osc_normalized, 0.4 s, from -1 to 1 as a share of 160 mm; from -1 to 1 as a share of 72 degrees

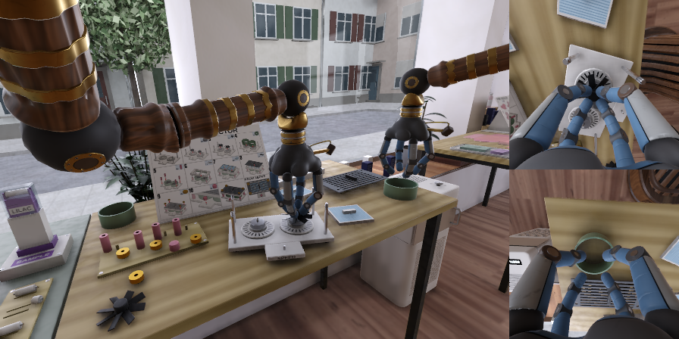R 435 -605 94, 0 0 -100, 72 70 0, 49, tips 0 -34 179, 35 0 179, 0 34 179, -35 0 179. L 461 -156 75, -1 -3 -100, -83 -56 2, 16, tips 0 19 178, 19 0 181, 0 -18 179, -18 1 181. Base. Camera 8 219 378, 83 -47 -31, -51 -86 -6

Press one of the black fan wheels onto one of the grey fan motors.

[0.000, 0.000, 0.000, 0.000, 0.000, 0.000, 0.50, 0.000, 0.000, 0.000, 0.000, 0.000, 0.000, 0.000, 0.000, 0.000, 0.000, 0.000, 0.000, 0.004, -0.001, -0.015, 0.000, 0.000, 0.000, 0.98, 0.000, -0.014, -0.008, -0.024, 0.000, -0.014, -0.006, 0.018, -0.010, 0.022, 0.000, -0.012, 0.000, 0.000, 0.000]
